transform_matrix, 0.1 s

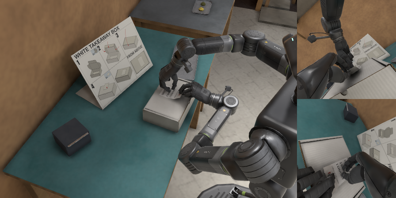R 542 -55 107, -14 -18 -97, 61 76 -22, 6, tips 15 36 124, 23 57 125, 6 58 125, -10 40 66, -22 39 60. L 481 -69 108, 79 23 -57, -55 -16 -82, 0, tips 14 -42 124, 23 -53 125, 6 -53 125, -10 -43 56, -22 -42 51. Base. Camera -42 750 1065, 46 -51 -72, -75 -67 -1
right matrix: -0.779 0.611 -0.138 0.542 0.627 0.759 -0.176 -0.055 -0.002 -0.224 -0.975 0.107; gripper: 0.006; thumb: 0.015 0.036 0.124; index: 0.023 0.057 0.125; middle: 0.006 0.058 0.125; ring: -0.010 0.040 0.066; little: -0.022 0.039 0.060
left matrix: 0.281 -0.549 0.787 0.481 -0.960 -0.165 0.228 -0.069 0.005 -0.820 -0.573 0.108; gripper: 0.000; thumb: 0.014 -0.042 0.124; index: 0.023 -0.053 0.125; middle: 0.006 -0.053 0.125; ring: -0.010 -0.043 0.056; little: -0.022 -0.042 0.051
base: 0.000 0.000 0.000

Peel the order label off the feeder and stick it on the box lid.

right matrix: -0.780 0.609 -0.144 0.538 0.626 0.759 -0.179 -0.053 0.000 -0.230 -0.973 0.103; index: 0.023 0.057 0.126; middle: 0.006 0.057 0.125; little: -0.021 0.039 0.060
left matrix: 0.282 -0.550 0.786 0.481 -0.960 -0.165 0.228 -0.069 0.004 -0.819 -0.574 0.108; thumb: 0.015 -0.053 0.120; index: 0.022 -0.048 0.123; middle: 0.006 -0.049 0.123; ring: -0.010 -0.042 0.056
